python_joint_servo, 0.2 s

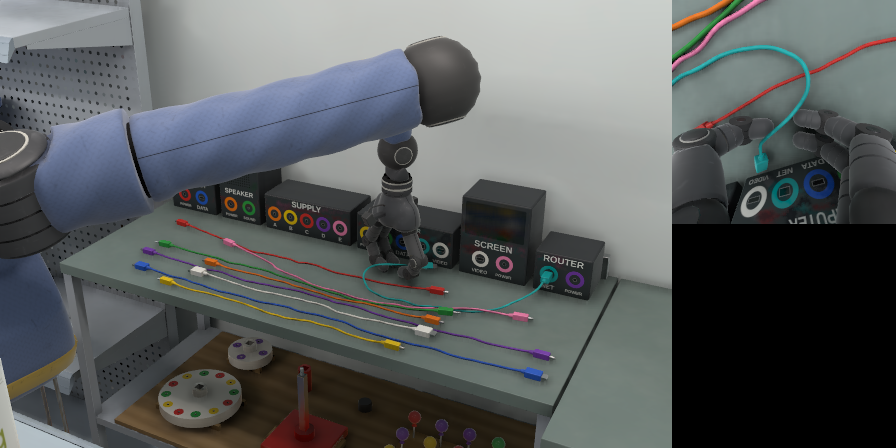R joints 105 38 -120 94 -68 10 69, 823 -276 7, 0 0 -100, 23 97 0, 22, tips 0 -24 159, 15 20 160, -15 22 160. Torso joints 675. Base. Camera -396 -1181 824, 68 60 -42, 65 -76 -2
arm.servo_j([1.824, 0.655, -2.099, 1.639, -1.184, 0.167, 1.198])
arm.gripper.move(0.022)
arm.move_thumb(0.000, -0.024, 0.159)
arm.move_index(0.015, 0.020, 0.160)
arm.move_middle(-0.015, 0.022, 0.160)
torso.move(0.675)
base.move(0.000, 0.000, 0.000)

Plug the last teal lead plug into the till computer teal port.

arm.servo_j([1.824, 0.657, -2.099, 1.641, -1.184, 0.166, 1.198])
arm.gripper.move(0.027)
arm.move_thumb(0.000, -0.025, 0.159)
arm.move_index(0.015, 0.024, 0.160)
arm.move_middle(-0.015, 0.024, 0.160)
